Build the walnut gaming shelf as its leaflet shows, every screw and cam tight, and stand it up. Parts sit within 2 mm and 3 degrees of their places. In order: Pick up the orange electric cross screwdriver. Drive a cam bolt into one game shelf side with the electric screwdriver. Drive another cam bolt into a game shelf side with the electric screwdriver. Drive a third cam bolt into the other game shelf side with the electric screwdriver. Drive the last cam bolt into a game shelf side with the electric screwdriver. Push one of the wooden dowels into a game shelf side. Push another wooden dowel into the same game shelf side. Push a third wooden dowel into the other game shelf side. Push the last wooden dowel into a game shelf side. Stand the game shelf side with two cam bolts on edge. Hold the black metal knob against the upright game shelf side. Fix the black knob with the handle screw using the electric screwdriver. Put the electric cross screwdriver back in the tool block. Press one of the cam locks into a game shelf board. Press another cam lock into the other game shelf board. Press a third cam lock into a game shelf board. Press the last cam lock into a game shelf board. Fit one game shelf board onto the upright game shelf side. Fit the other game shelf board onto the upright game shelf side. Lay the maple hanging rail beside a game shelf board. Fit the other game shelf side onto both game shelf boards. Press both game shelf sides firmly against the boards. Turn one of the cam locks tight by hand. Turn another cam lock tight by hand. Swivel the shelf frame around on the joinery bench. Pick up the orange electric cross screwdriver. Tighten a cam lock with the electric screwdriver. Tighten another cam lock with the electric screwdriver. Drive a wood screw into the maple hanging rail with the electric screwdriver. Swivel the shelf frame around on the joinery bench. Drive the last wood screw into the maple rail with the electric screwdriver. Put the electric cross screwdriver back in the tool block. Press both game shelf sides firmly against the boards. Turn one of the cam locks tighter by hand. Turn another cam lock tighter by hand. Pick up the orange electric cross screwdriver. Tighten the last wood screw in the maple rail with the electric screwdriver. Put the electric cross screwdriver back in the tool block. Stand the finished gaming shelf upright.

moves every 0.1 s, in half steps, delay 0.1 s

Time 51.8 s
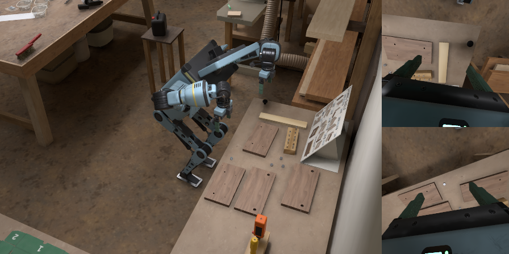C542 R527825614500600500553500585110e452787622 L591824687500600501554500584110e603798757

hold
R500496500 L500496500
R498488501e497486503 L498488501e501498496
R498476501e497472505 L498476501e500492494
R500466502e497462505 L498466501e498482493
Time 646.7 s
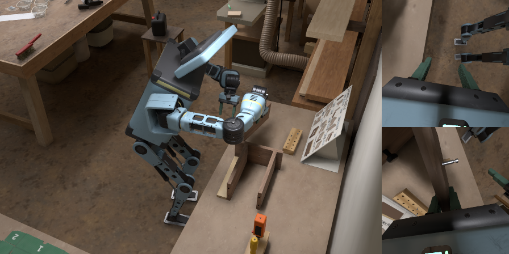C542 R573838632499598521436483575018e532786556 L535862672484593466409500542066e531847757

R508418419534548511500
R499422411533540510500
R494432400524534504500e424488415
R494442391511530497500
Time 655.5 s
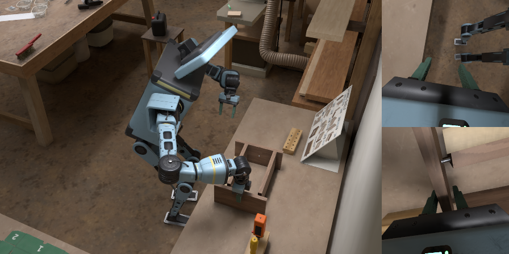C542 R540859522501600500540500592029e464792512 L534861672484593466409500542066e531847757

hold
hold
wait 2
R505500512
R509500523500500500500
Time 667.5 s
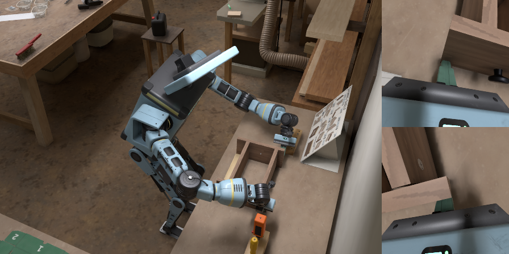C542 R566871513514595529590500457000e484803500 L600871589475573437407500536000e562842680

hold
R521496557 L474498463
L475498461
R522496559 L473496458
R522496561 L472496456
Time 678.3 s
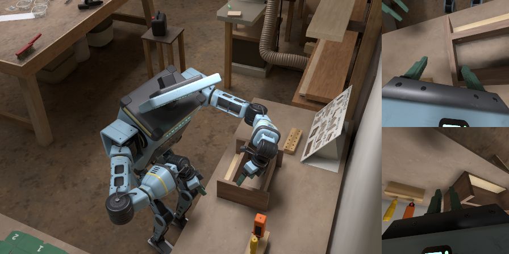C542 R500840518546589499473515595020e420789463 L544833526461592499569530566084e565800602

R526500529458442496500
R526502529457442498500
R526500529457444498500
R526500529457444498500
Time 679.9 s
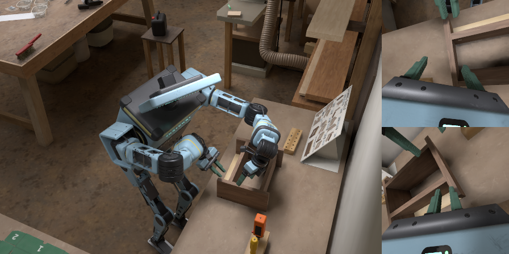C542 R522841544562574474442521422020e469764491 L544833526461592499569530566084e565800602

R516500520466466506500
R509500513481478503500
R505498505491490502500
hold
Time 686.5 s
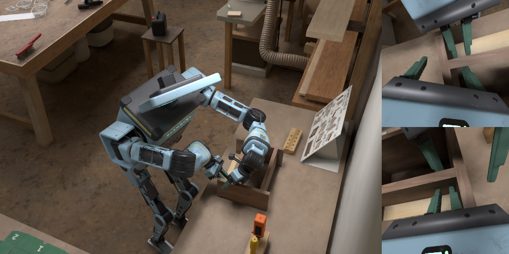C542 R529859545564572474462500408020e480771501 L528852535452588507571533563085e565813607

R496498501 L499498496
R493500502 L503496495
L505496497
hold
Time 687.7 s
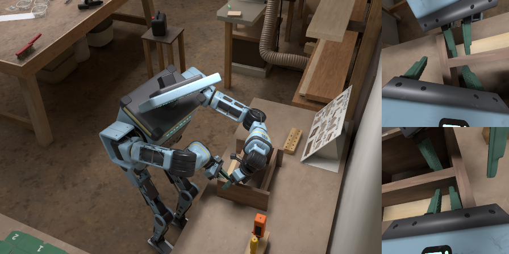C542 R529859545564572474462500408020e480771501 L528852535450586505568535564085e565814608

R531494485 L468496513
R535494482497502495500 L464496514
R538494481 L462496513
R540492479 L460496513
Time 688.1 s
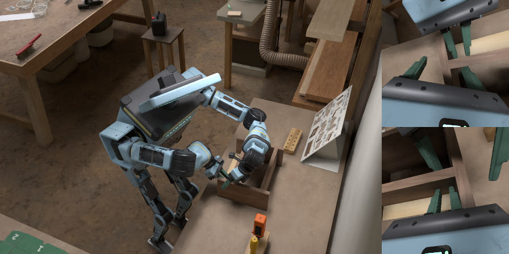C542 R529859545562574474462500408020e480771501 L528851536453588505570534562086e566814609

hold
hold
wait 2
L462500511
L462504511
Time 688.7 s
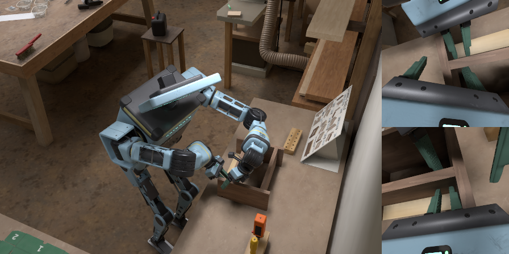C542 R529859546562574475462500408020e480770501 L528851536454589505572534561086e566813609

L462508511
L462508511
L460512511
L462516511
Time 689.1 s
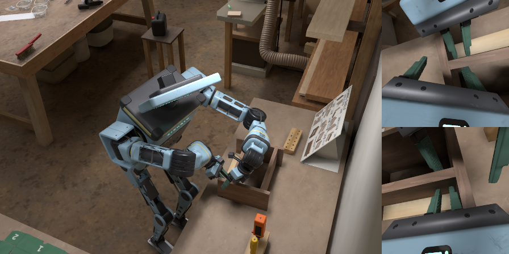C542 R529859546562574475462500407020e480770501 L528852536454589505572534561086e566814609

L462518511
L462522511
L462524511
hold
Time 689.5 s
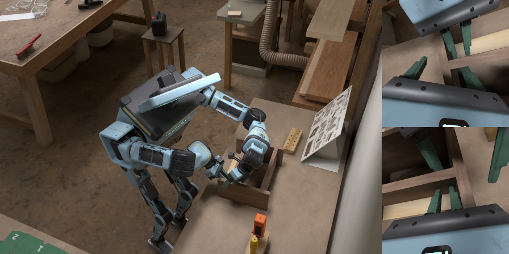C542 R529859545562574475462500407020e480771501 L528852536454589506571533562085e565814608

L460522511
hold
hold
hold
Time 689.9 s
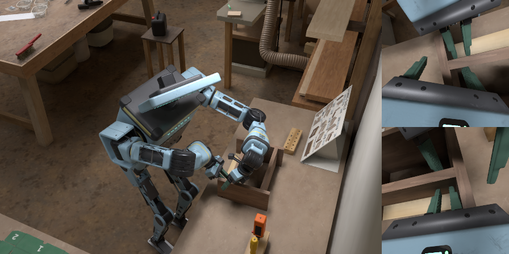C542 R529859545562574475462500407020e480771501 L528853536454589506572533562085e565814608

hold
R534492480 L465516510
R529492483 L469514509
R522494485 L476510504
R513496489 L485508502
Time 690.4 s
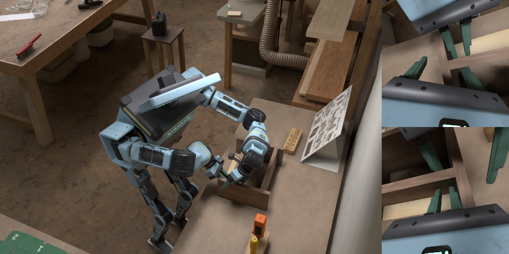C542 R529859545563574474462500408020e480771501 L528853536454588506571533562085e565814608

R506496493 L492504500
R499498498 L497500497
R496498501 L501498496
R493500502 L503494495
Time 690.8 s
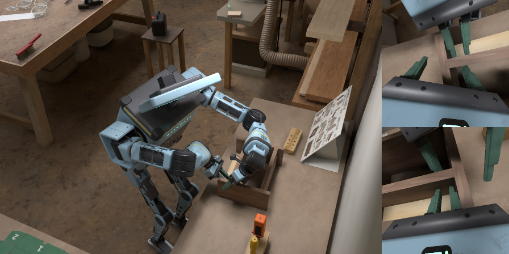C542 R529858545565571473461500408020e480771502 L529853535449586507568535564084e565815608

L503494497
hold
hold
R498500500
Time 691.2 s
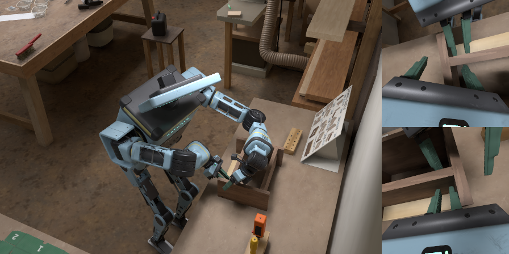C542 R528858545565571472461500408020e480771502 L529852535448585506567536565084e565814608

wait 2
R502500499 L494500500
R505500497 L489498503
R510500494 L484498506
R514500493 L477496509
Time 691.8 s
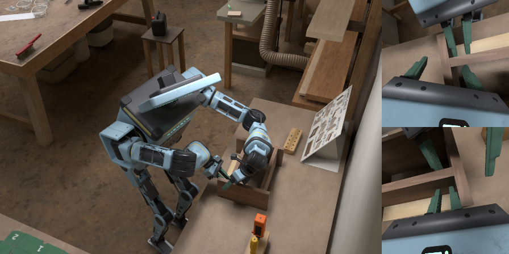C542 R529858545565571472461500408020e480771502 L529852535448585506567536565084e565815608

R519498490 L473496510
R526496486 L468496513
R533496483 L466496512
R538494481 L464496512
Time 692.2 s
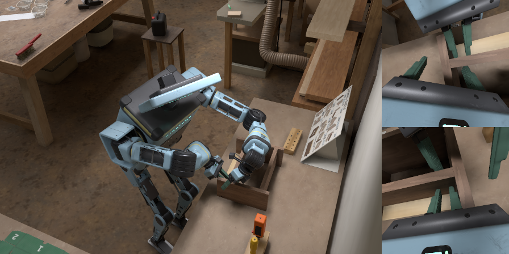C542 R529859546563573474461500408020e480771501 L528852535451587505569535563085e565814609

R540492479
R541492477
hold
hold
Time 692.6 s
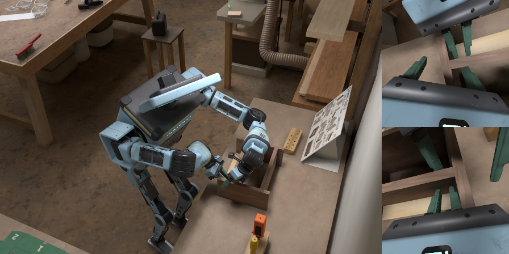C542 R529859546562574475462500408020e480771501 L528851536453588504571534562086e565814609

R538492479
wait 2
L462498511
L462500511
L462504511
L462508511
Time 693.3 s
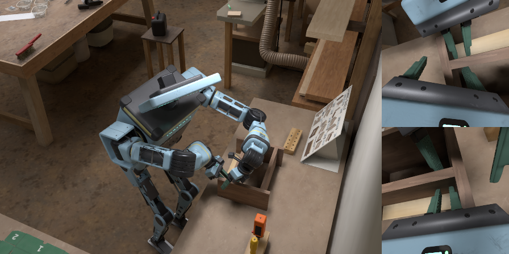C542 R529859545562574475462500407020e480771501 L528852536454589505571534561086e565814609

L462510511e499512504
L462512511
L464516514
L462520513
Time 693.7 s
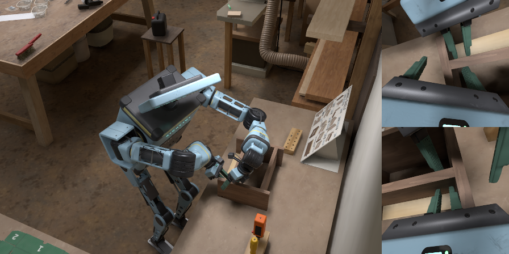C542 R529859545562574475462500407020e480771501 L528852536454589505571534561086e566813609

L462522511
L462524511
L462526511
hold
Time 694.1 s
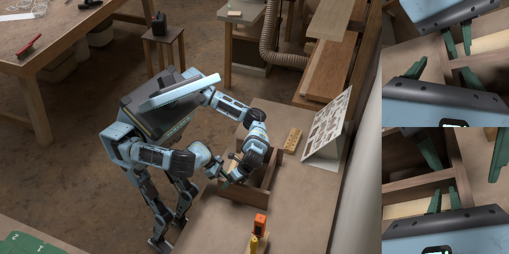C542 R529859545562574475462500407020e480771501 L528853536454589506572532562085e566813608

hold
L462520511
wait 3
R534492480 L467516510
R529492483 L471514507
R522494487 L479512503
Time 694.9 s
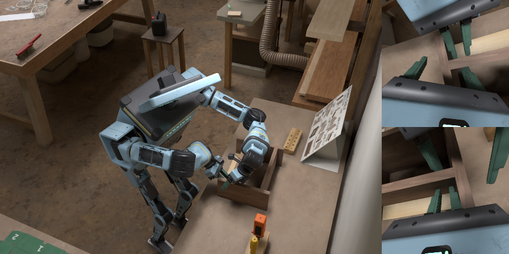C542 R529859545562574474462500408020e480771501 L528853536454588506571533562085e565814608

R513494489 L485508501
R506496493 L492504498
R499498498 L499502496
R496500499 L501500494
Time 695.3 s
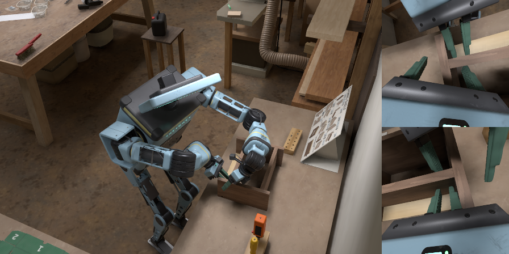C542 R529859545564572473462500408020e480771501 L529853536451587507569534563084e565814608

R494500500 L503498495
R494500500 L503498497
hold
hold
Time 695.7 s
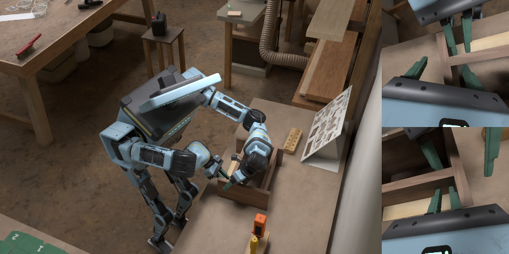C542 R529858545565571472461500408020e480772501 L529853535448585507567536565084e565814608

hold
L510500494499498498500
L521500489498498493500
L536500480497498489500
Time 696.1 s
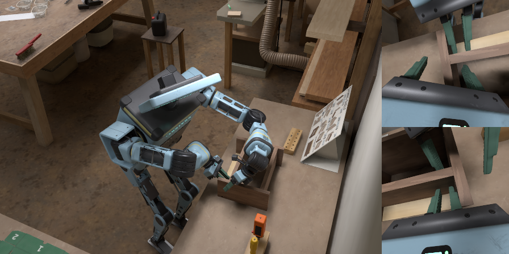C542 R529858545565571472461500408020e480772501 L531853533450586505567535565084e565814607

L544500474495498486500
L546500474493498486500
L543500476493498488500
L532500481496498491500
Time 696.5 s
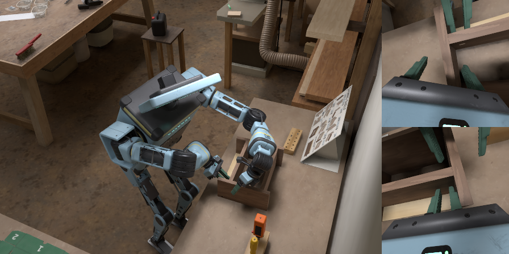C542 R529858545565571472461500408020e480772501 L540853529457590501569532565084e565811605

L519500488
L507500496499500498500
L502500499
hold
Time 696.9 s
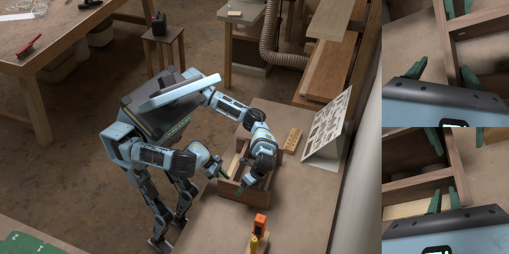C542 R529858545565571472461500408020e480772501 L544853526461592499570530565084e564810604

hold
R499500504 L488498507503500505500
R502498509e504496507 L475498518505500512500
Re504492509 L460498529508502516500
L452496535508502518500e506514518
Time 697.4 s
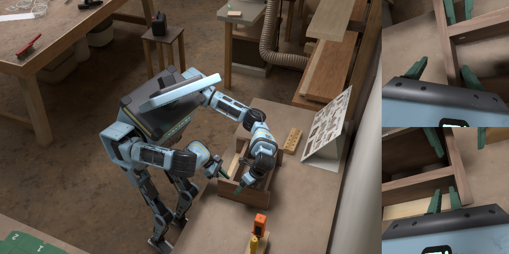C542 R529858546565571472461500408020e481772502 L541853528457590501569532565084e565811605

R500500500500498500500 L453498530505502514500
R500500500 L465498518502502507500
L475502510
L486500507
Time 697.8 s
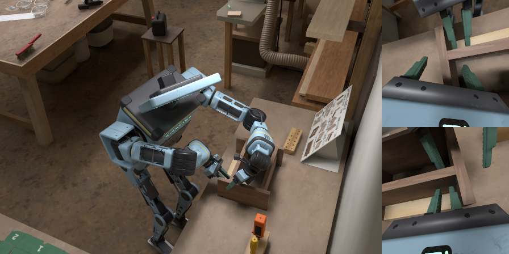C542 R529858547565571473462500408020e481771503 L531852535448585506566536566084e565814608

L493500502
hold
L500500500
hold
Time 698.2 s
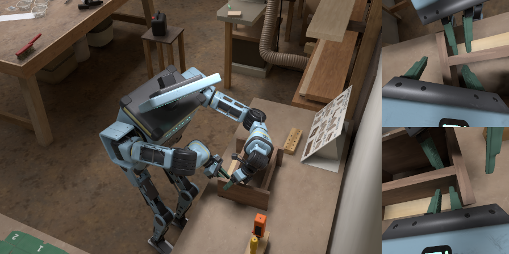C542 R529858547565571473462500408020e481771503 L530852535448585506566536566084e565814609

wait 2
R502500499 L498500501
R507500498 L493498502
R511500497 L489498503
R514500495 L486498505
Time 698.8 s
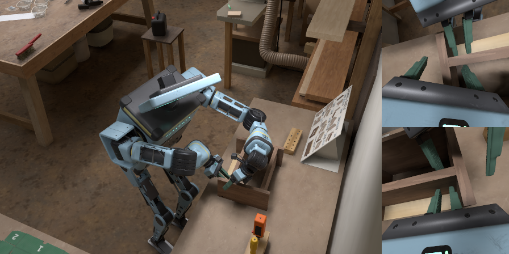C542 R530858546565571473462500408020e481771503 L529852536449586506567536566084e566814609

R518498492 L482498508
R523496489 L475496510
R528496486 L470496511
R535494484 L466496512
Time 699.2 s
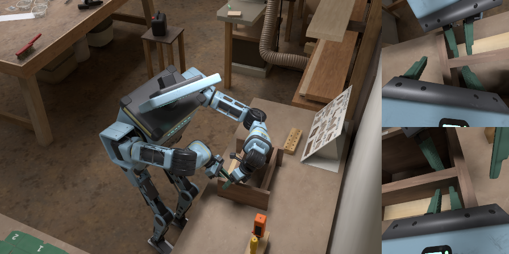C542 R530859547564573474462500407020e481771503 L529852536451587505568535564085e566814609

R538494481 L464496514
L464496514
R538492479
L462498511
